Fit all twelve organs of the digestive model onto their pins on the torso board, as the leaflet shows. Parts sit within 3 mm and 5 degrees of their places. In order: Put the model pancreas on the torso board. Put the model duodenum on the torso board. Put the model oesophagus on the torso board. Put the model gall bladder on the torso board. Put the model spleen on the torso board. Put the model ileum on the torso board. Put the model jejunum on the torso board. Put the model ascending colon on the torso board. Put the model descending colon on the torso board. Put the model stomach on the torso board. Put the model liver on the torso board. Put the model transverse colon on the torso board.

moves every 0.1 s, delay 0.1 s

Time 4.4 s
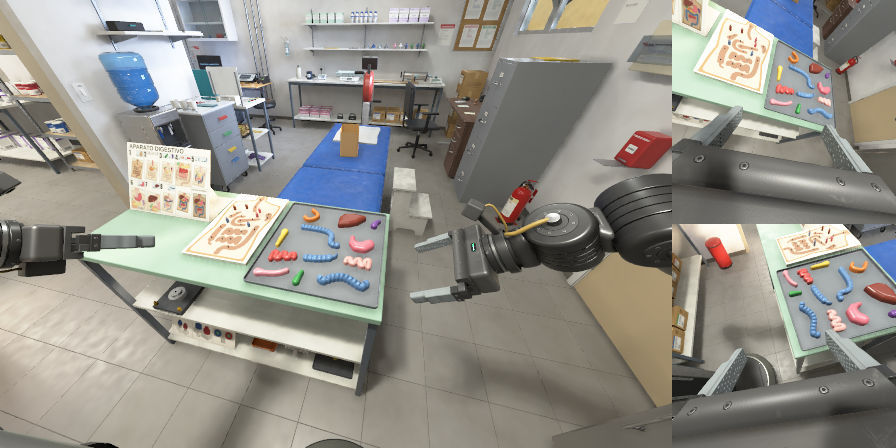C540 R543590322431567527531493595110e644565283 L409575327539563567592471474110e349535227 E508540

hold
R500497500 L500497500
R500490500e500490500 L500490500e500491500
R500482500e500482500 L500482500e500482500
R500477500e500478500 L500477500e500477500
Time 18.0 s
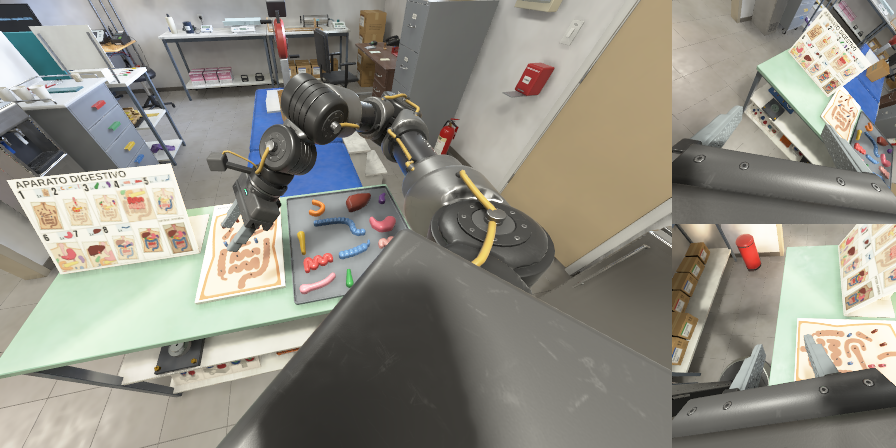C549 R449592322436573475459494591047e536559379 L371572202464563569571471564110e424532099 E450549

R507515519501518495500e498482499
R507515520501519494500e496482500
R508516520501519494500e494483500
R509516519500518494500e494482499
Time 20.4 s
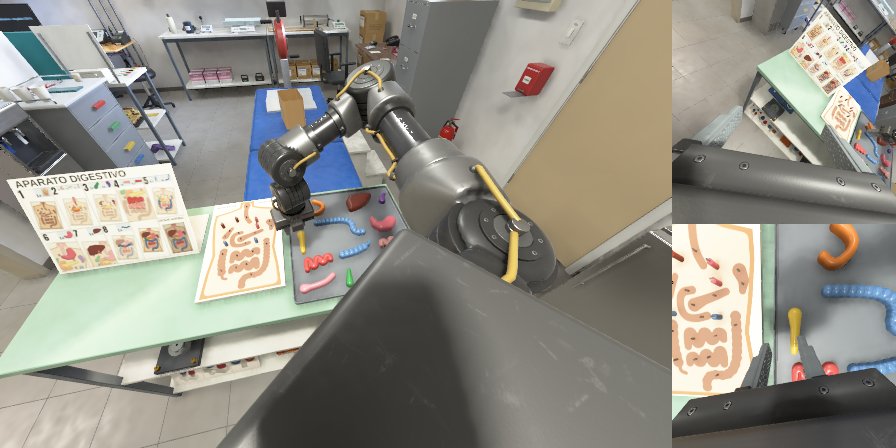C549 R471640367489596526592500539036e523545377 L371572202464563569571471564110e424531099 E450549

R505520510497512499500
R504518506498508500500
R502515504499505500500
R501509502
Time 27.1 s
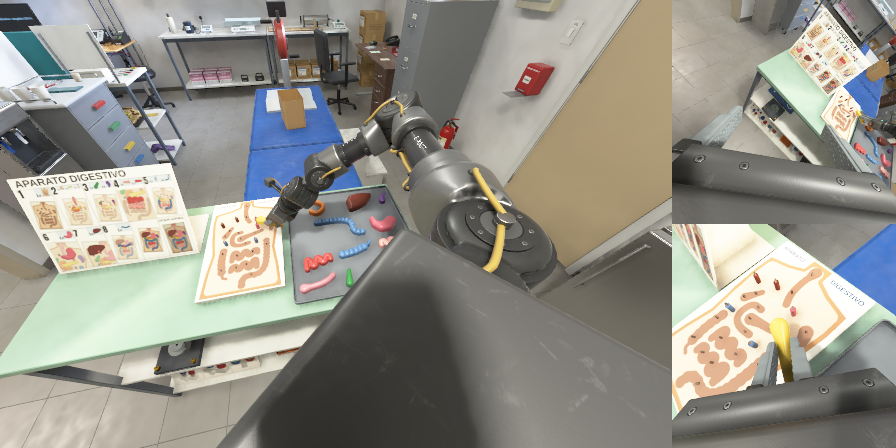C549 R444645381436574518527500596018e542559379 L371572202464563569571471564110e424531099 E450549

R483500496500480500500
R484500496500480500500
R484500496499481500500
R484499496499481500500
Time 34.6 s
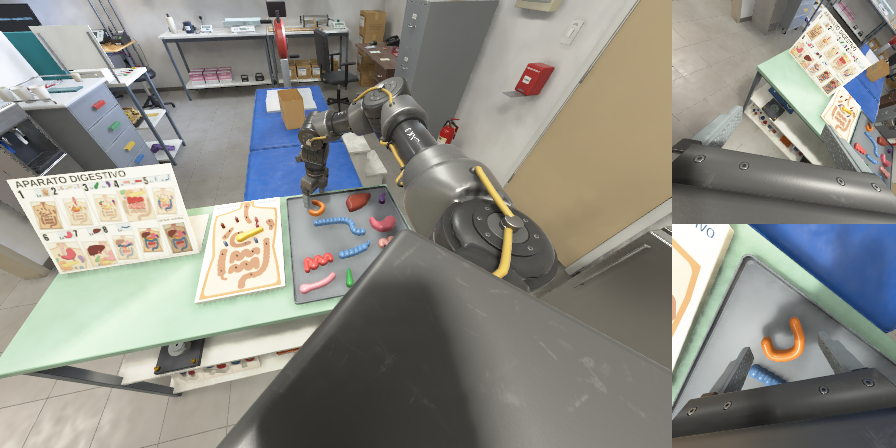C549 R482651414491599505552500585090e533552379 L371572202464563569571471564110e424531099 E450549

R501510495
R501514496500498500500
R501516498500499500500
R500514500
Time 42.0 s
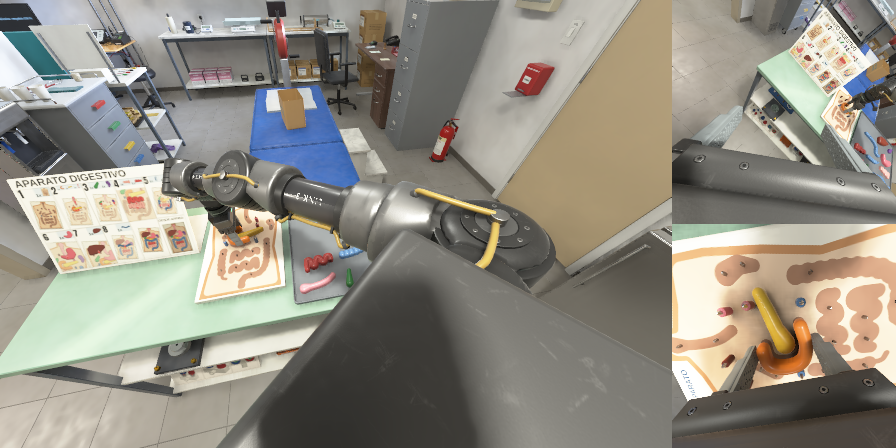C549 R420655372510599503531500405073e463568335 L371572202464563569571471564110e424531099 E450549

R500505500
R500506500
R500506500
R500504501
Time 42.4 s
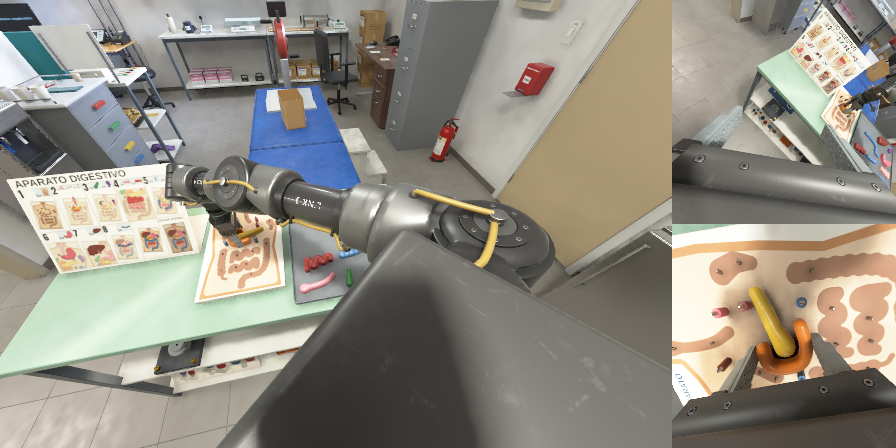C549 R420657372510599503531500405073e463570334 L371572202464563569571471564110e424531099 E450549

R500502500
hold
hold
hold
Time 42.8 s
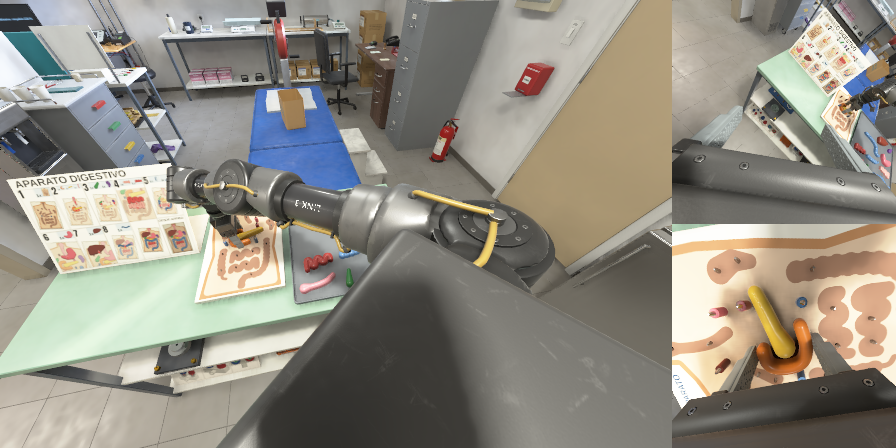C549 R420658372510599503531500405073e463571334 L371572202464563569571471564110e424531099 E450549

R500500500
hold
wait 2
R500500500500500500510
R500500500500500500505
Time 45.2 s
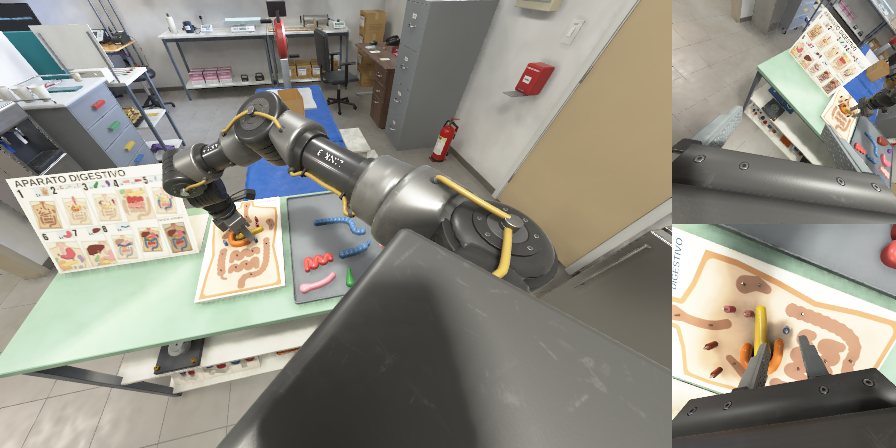C549 R432646367515598516573500432036e475550352 L371571202464563569571471564110e424531099 E450549

R515500493504481497500
R515500493504481497500
R515499493504481498500
R514499493504481498500
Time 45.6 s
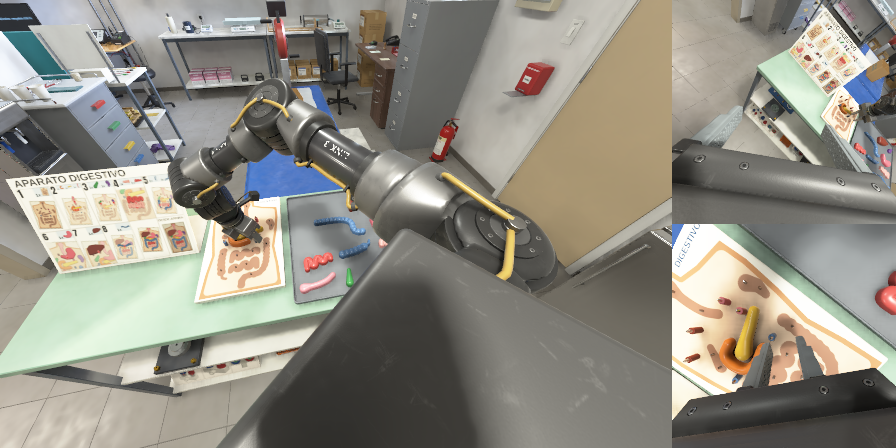C549 R438646363513596525589500455034e479546355 L371571202464563569571471564110e424531099 E450549

R514500492504481499500
R514500492504481499500e506491504
R514499493504482499500e505491503
R514499493505482499500e504492502
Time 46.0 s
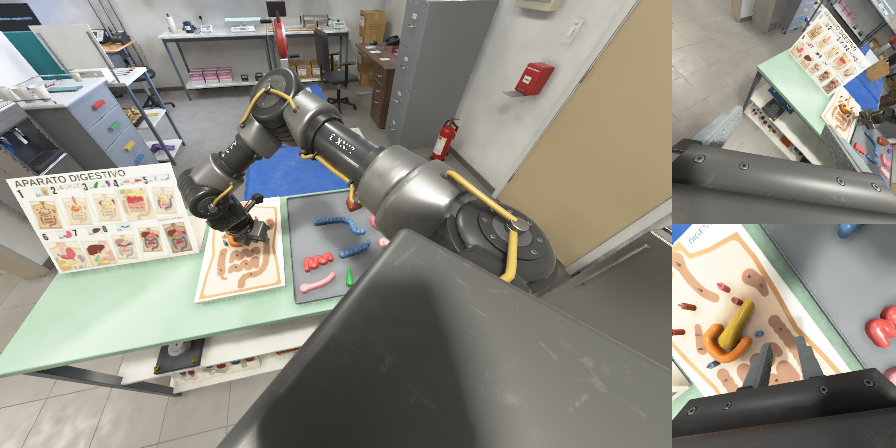C549 R444646360506594534598500481034e482543357 L371572202464563569571471564110e424531099 E450549

R514500492505481500500
R513500492504481500500
R513500492504481500500
R513499492504481501500
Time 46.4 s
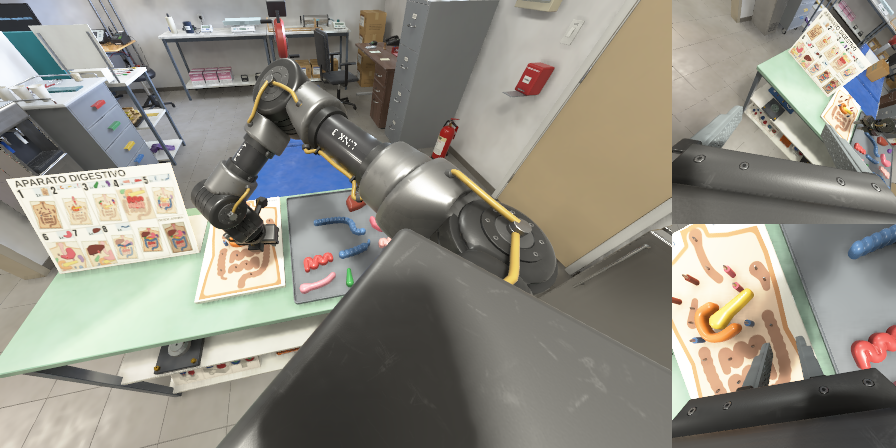C549 R450646357496591541600500508034e484541359 L371571202464563569571471564110e424531099 E450549

R513499491504481501500e512506510
R513500491505481501500e513510511
R513500492505481502500
R513500492504481502500
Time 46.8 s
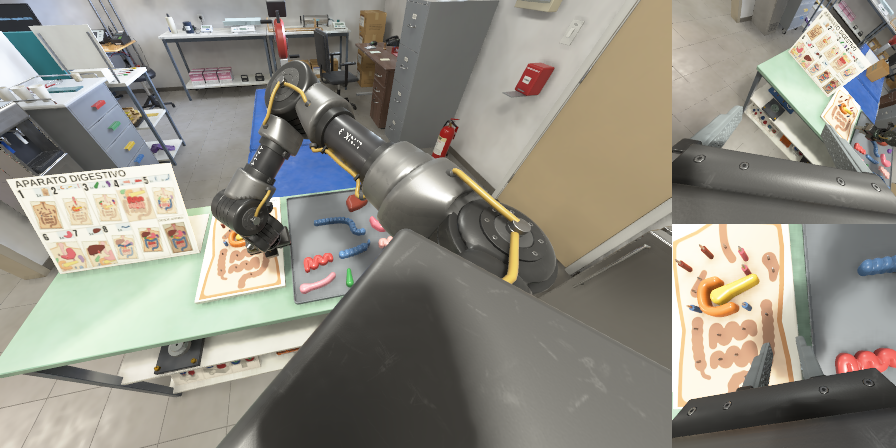C549 R455646353483588544593500536034e488543362 L371572202464563569571471564110e424531099 E450549

R513500491504481502500
R513500490504481502500
R513499490503481503500e524515516
R513499490503481503500e534521520
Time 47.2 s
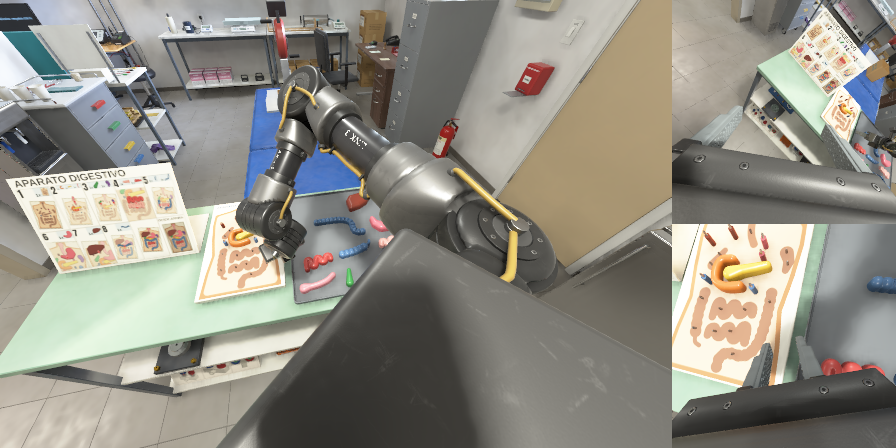C549 R460646350468585542580500560034e493545365 L371571202464563569571471564110e424531099 E450549

R513500490503481504500
R512500490502481504500
R512501489502482504500
R511499489502483504500e591547516
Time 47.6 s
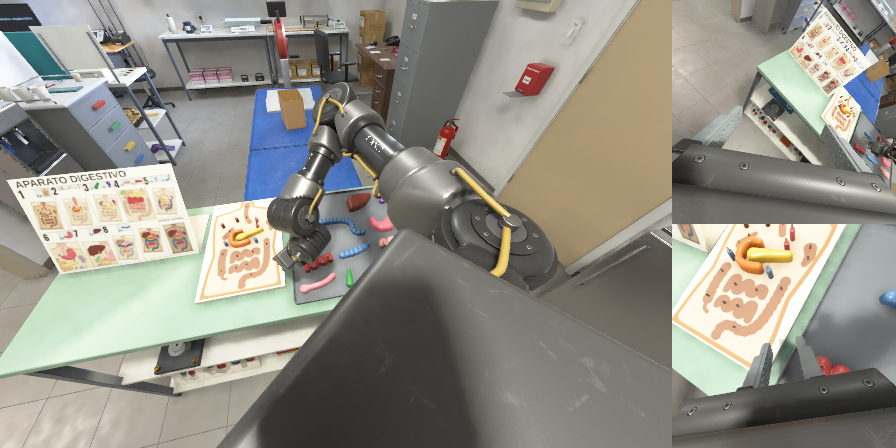C549 R466646345454582535560500580034e511555374 L371572202464563569571471564110e424531099 E450549

R511499489502483504500e602555504
R512498491501483504500e602550492
R513497491501483505500e592535484
R512496490501482506500
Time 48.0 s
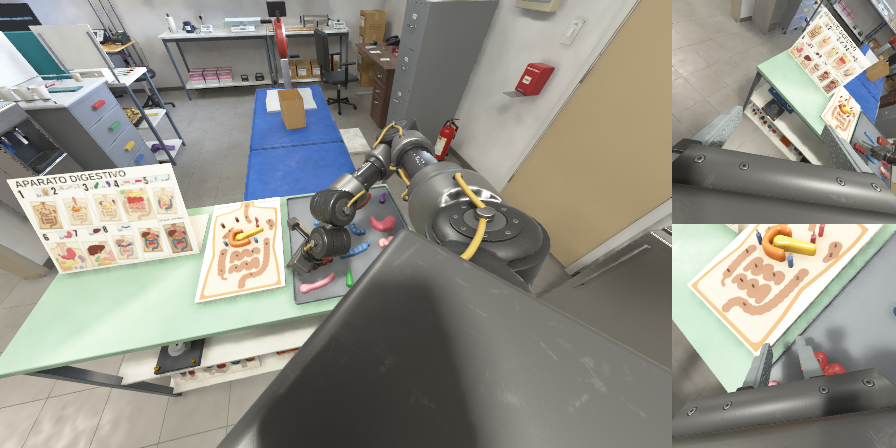C549 R471646341443579524539500592034e548574377 L371572202464563569571471564110e424531099 E450549

R512496489501481506500
R512497488501480506500
R512497488500480506500
R512498488500480506500
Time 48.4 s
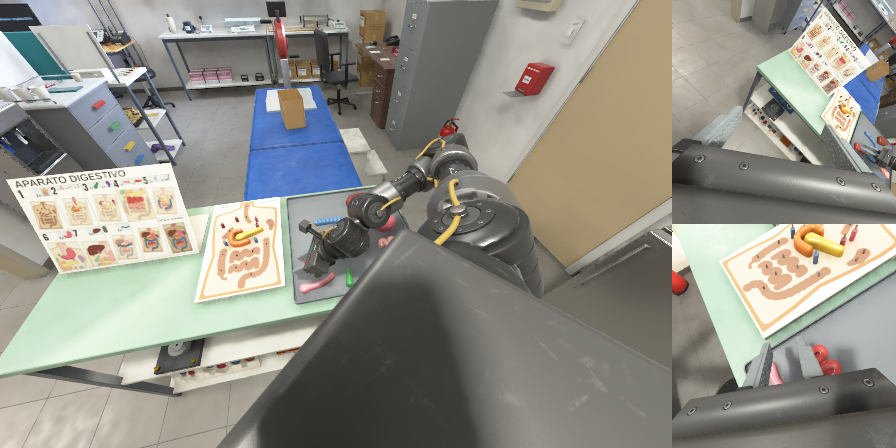C549 R476645336434574509514500599034e574578370 L371572202464563569571471564110e424531099 E450549

R513499487499480506500
R514501487499480505500
R514502488499482505500
R512504490499485504500
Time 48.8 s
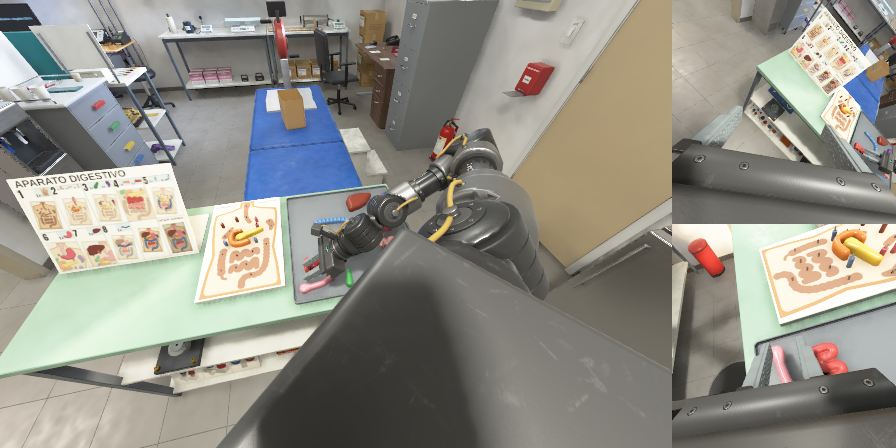C549 R482645331429569489485500599034e584573367 L371572202464563569571471564110e424531099 E450549

R509506492499489503500
R506509495499493502500
R504509497499495501500
hold
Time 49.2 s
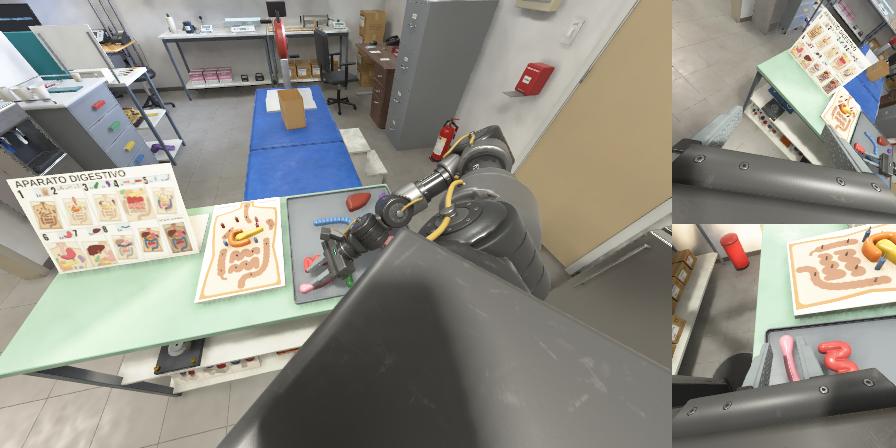C549 R486647328428566477469500595034e588572365 L371572202464563569571471564110e424531099 E450549

R500502499
hold
hold
R501509500
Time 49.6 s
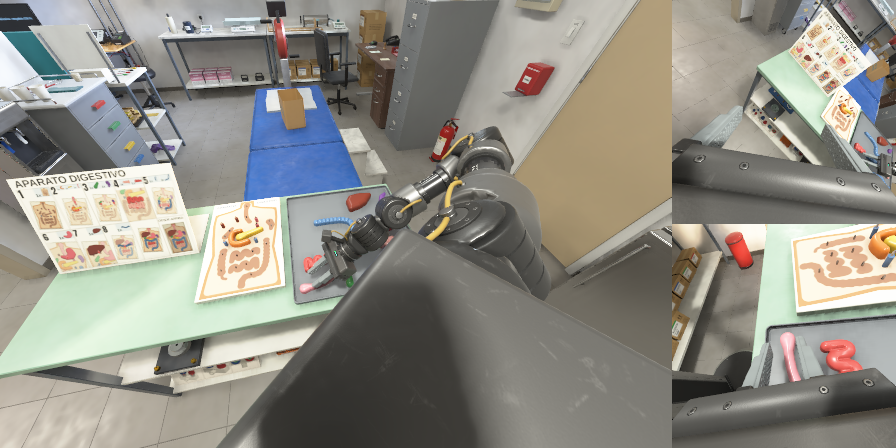C549 R486649327429566475466500594034e587572365 L371572202464563569571471564110e424531099 E450549

R501518501500501500500
R501522501
R501519501
R500515500
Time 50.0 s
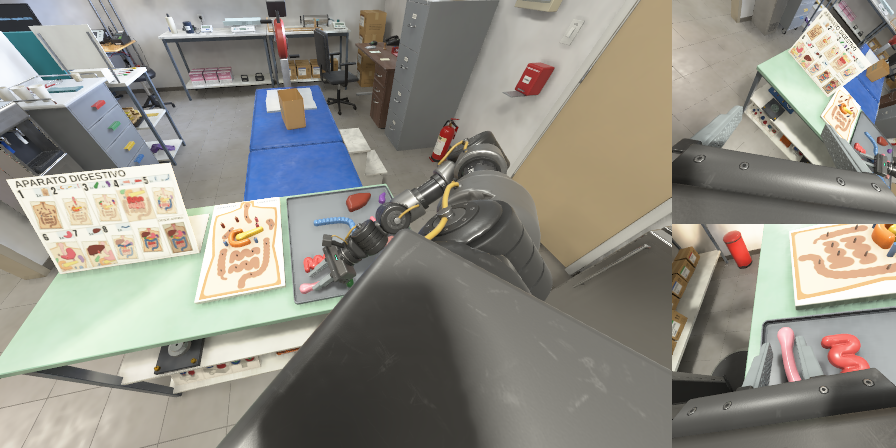C549 R487655328429566475467500594034e586575365 L371572202464563569571471564110e424531099 E450549

R500511500
hold
hold
R500500500
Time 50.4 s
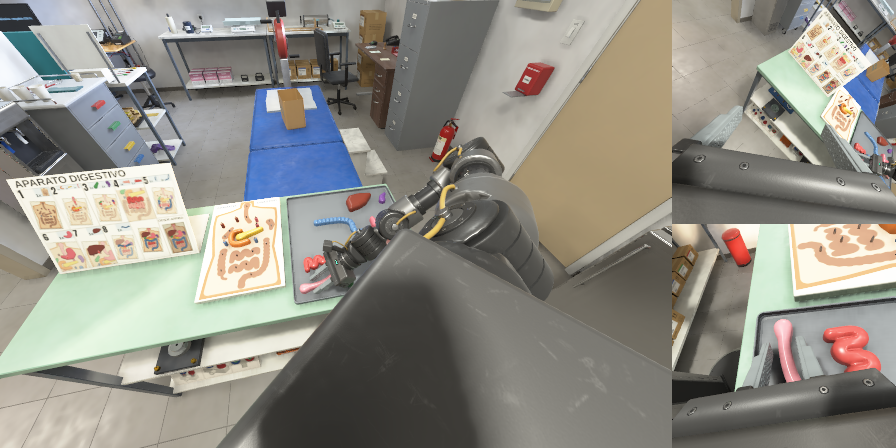C549 R487659328429566475467500594034e585578365 L371572202464563569571471564110e424531099 E450549

R500500500500500500467
hold
hold
hold
hold
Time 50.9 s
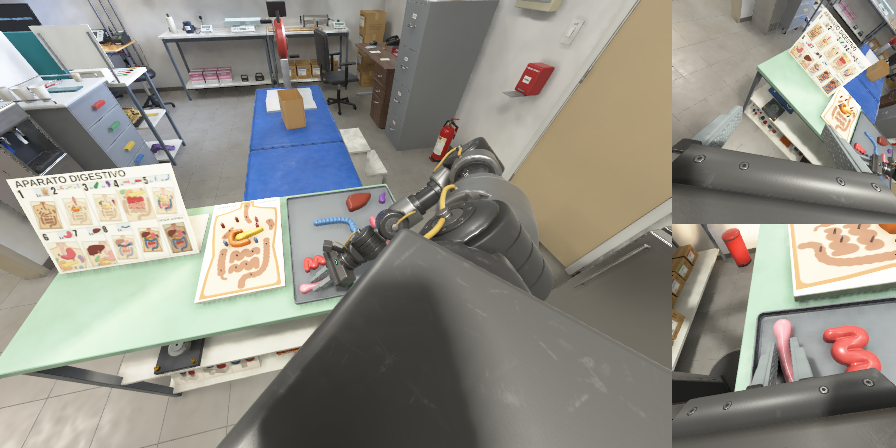C549 R487659328429566475467500594017e585578365 L371572202464563569571471564110e424531099 E450549

hold
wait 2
R500489500
R499477501500501500500
R492468509500505500500
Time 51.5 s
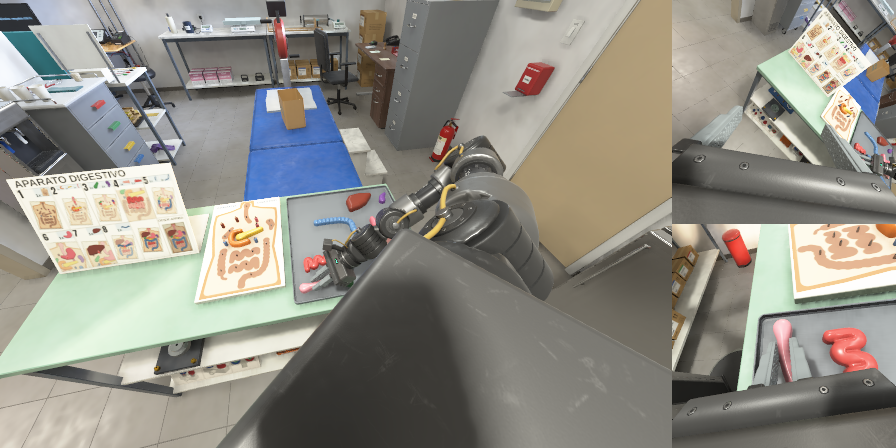C549 R487657328429565475467500595016e585578365 L371572202464563569571471564110e424531099 E450549

R483467518500510500500
R475477525500515500500
R471490530500518500500e484505507
R470497532500519500500e479509508
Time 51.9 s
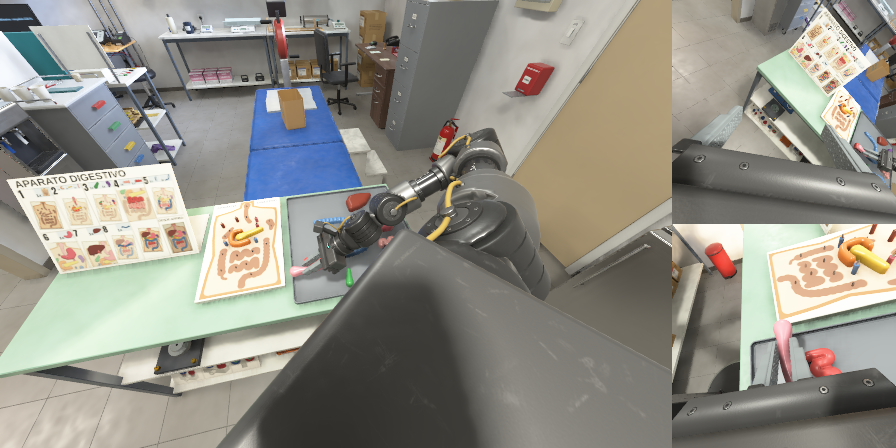C549 R479646336426566487483500599016e585573366 L371572202464563569571471564110e424531099 E450549

R470499533500519500500
R471500532500519500500
R471500531500519500500
R471499531501519500500
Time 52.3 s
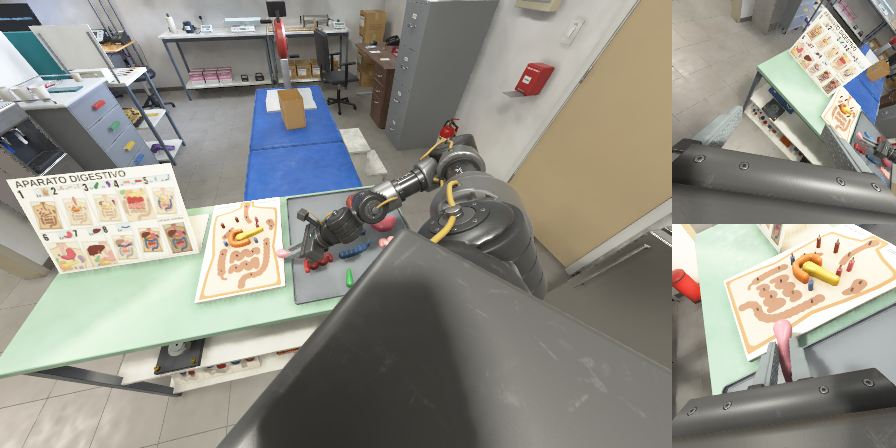C549 R467646349425566507510501599016e576578369 L371572202464563569571471564110e424531099 E450549

R471500532501519500500
R471500532500519500500
R472500532500519500500e464506507
R472499532500519500500e460504506
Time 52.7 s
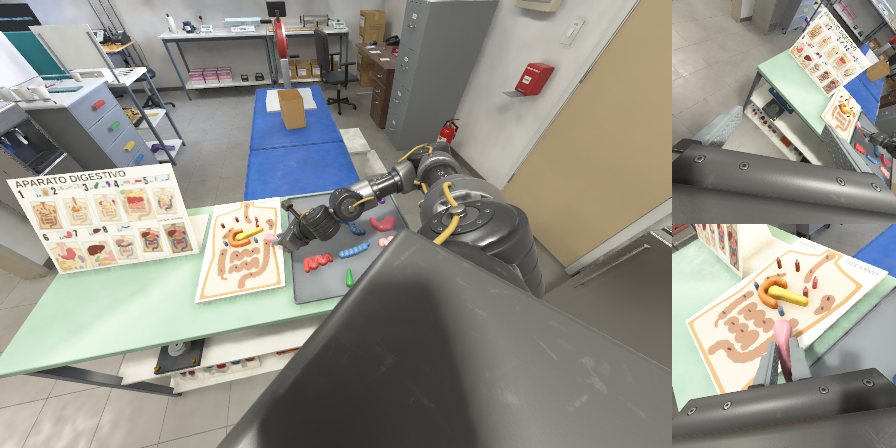C549 R454646362430566527537501593016e564583372 L371572202464563569571471564110e424531099 E450549

R473499531500519499500e458505504
R473500530500519499500
R473500531501519500500
R473500531501519500500
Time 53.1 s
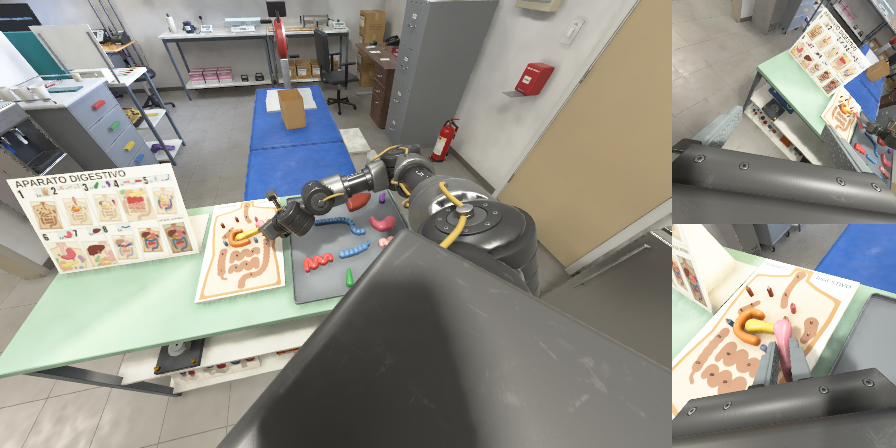C549 R443645376440566546561501579016e547586374 L371572202464563569571471564110e424531099 E450549

R474500530500519499500
R473500530500520499500
R474500530500519500500
R474500530500519500500
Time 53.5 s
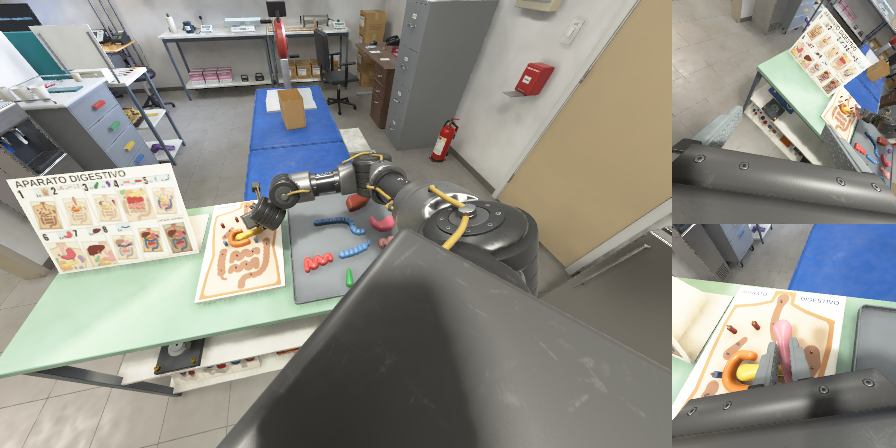C549 R431645389455566561580500559016e528589371 L371572202464563569571471564110e424531099 E450549

R475500530500519500500
R474500529500519500500
R475501528500518499500
R479504522500515499500
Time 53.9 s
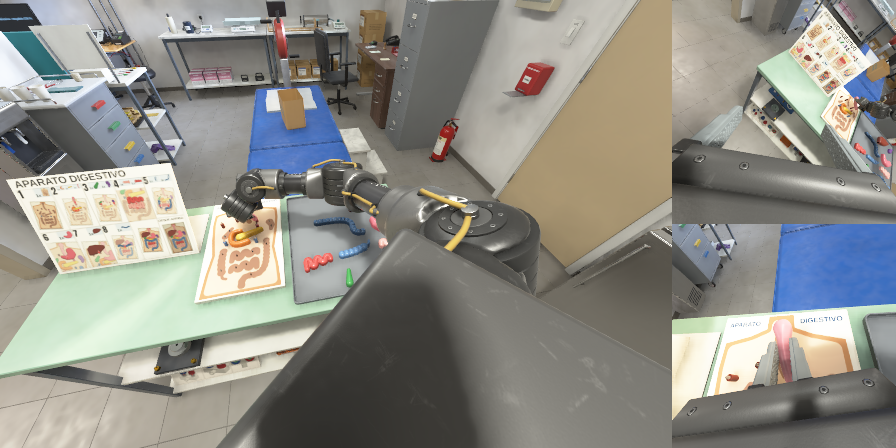C549 R420645401473566570594501535016e508591365 L371572202464563569571471564110e424531099 E450549

R485508516500511500500
R493511509501506500500
R498511504501502500500
R501508501
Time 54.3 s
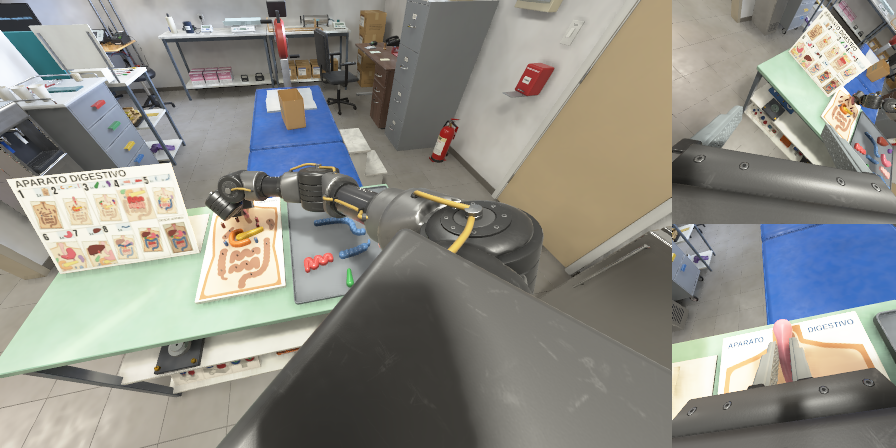C549 R415649408484566574598500522016e494590358 L371572202464563569571471564110e424531099 E450549

hold
R500501500
hold
hold
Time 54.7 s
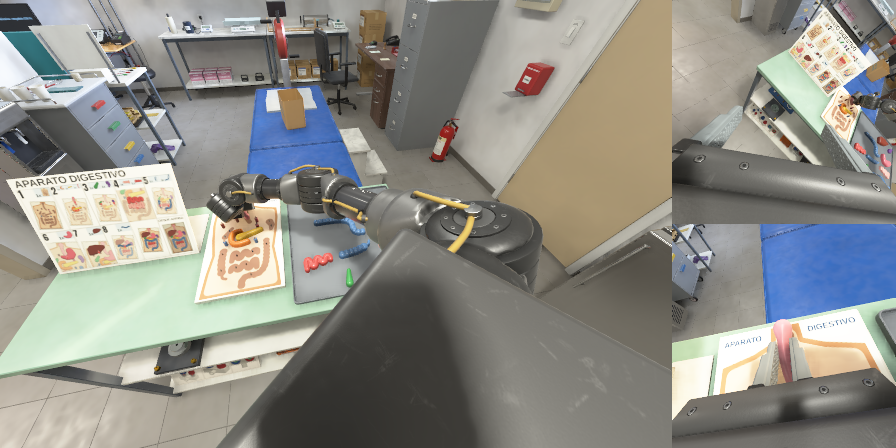C549 R415650408483566574598500522016e494590357 L371572202464563569571471564110e424531099 E450549

R500502501500501500500
R500504501
R500506501500501500500
R500506500
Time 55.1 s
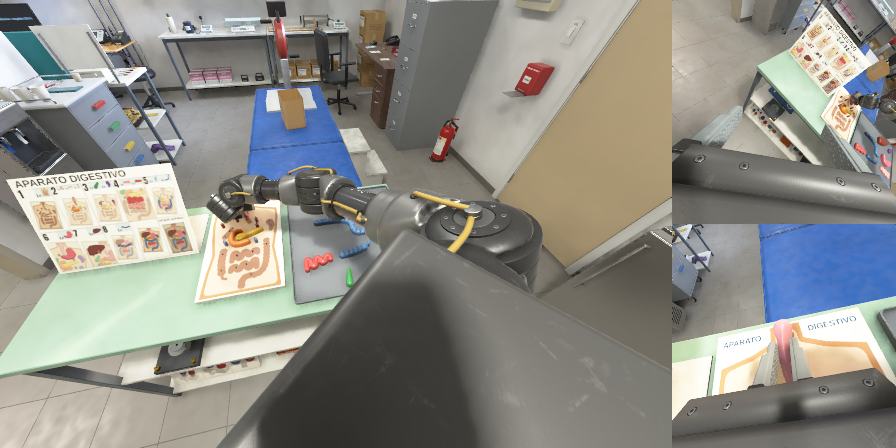C549 R415651408484566574598500521016e493591357 L371572202464563569571471564110e424531099 E450549

R500506500
R500505500
R500505500
R500506500
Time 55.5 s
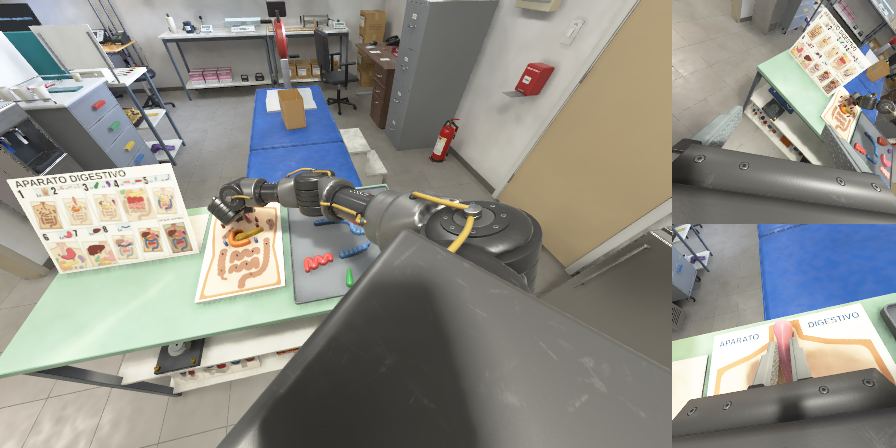C549 R415654408485566574598500521016e492591356 L371572202464563569571471564110e424531099 E450549

R500506500
R500508500
R499506501
R500500500
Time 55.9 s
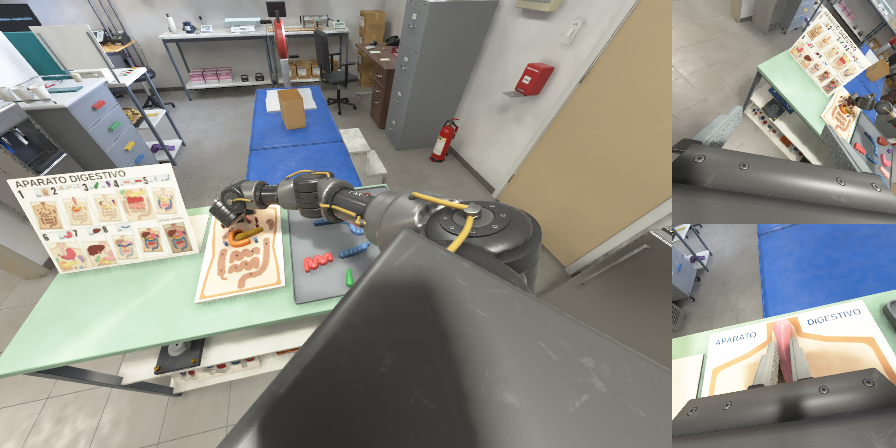C549 R415656408485565574598500521016e492592355 L371572202464563569571471564110e424531099 E450549

hold
hold
hold
hold
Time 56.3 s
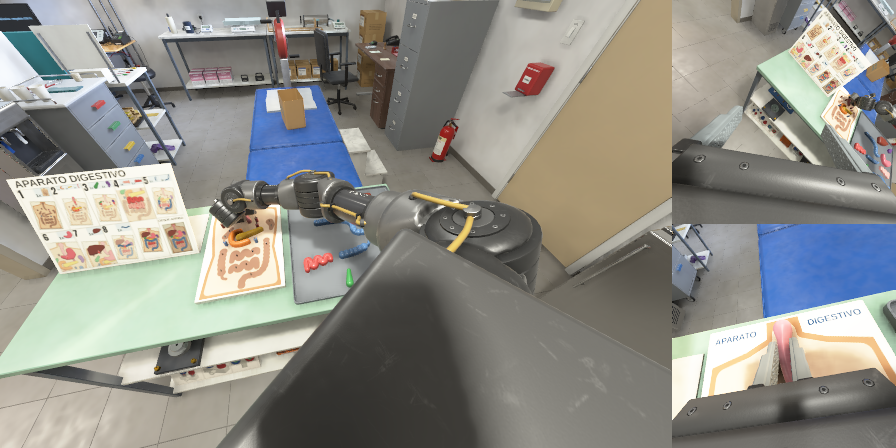C549 R415656408484565574598500521016e492592355 L371572202464563569571471564110e424531099 E450549

hold
R499500500500500500510
R499500500500500500505
hold
hold
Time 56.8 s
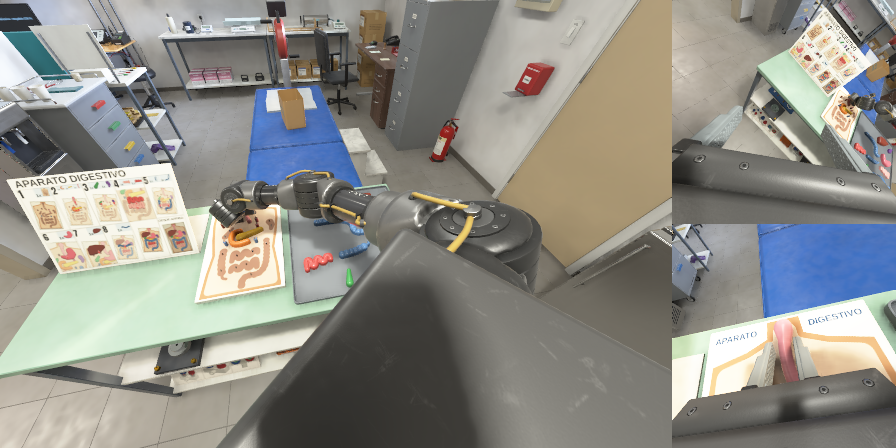C549 R415656408484565574598500521021e492592355 L371572202464563569571471564110e424531099 E450549

hold
hold
R500489500
R502478499499499500500
R513474491499495500500
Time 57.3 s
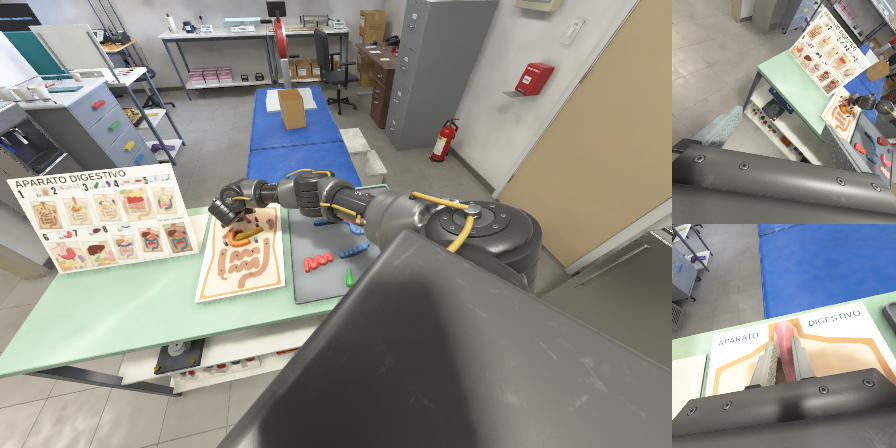C549 R415653408484565574598500521021e492592356 L371572202464563569571471564110e424531099 E450549

R526478482499491500500
R537486475500487500500
R542494471500484500540
R543501469499483499540
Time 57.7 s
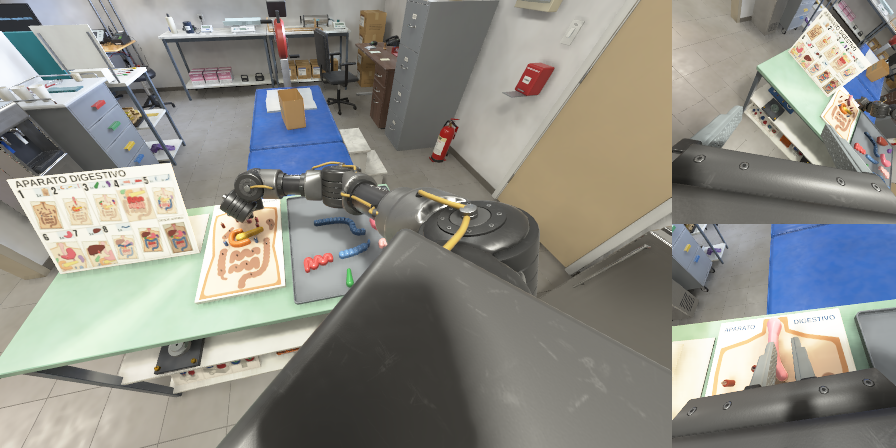C549 R426645400473566570594500535021e507593364 L371572202464563569571471564110e424531099 E450549

R544502468499483499540
R543502467499483499540
R543501467499483499529
R544502466499483499500
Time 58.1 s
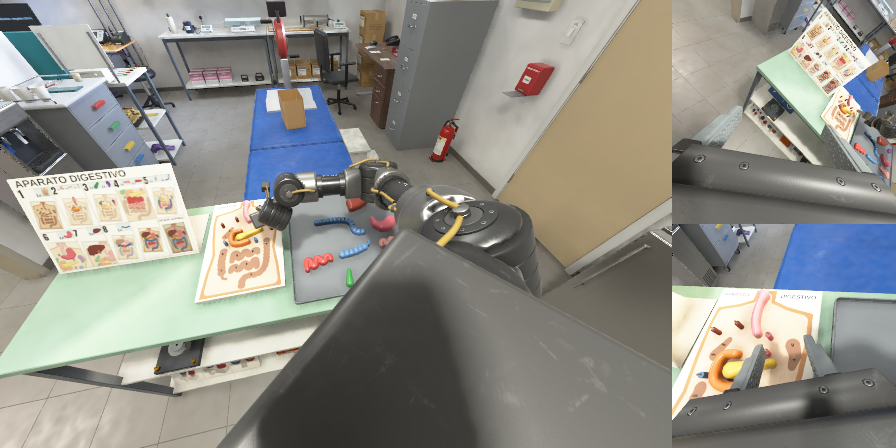C549 R444645386458567561582500557061e532594370 L371572202464563569571471564110e424531099 E450549

R544502467498483499500
R544502467499483499500
R545502466499483500500
R544501465499483500500
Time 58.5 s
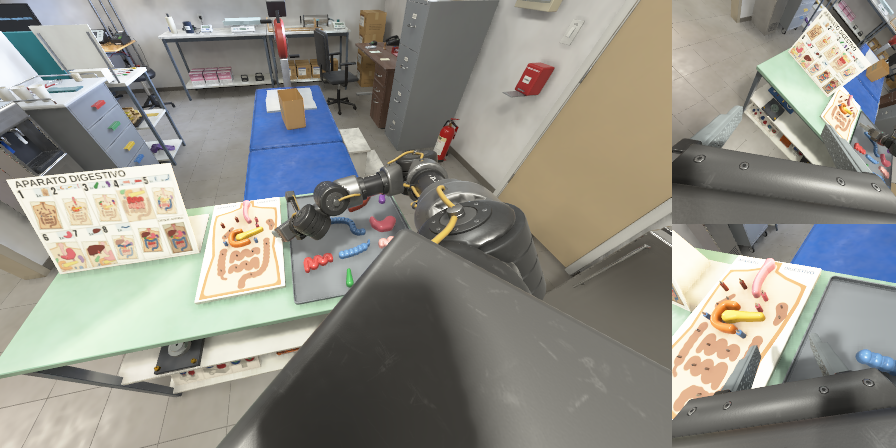C549 R462645372445568549566500575068e556588371 L371572202464563569571471564110e424531099 E450549

R544500466499483500500
R544500466499483500500
R545501466500482500500
R545500466500482500500
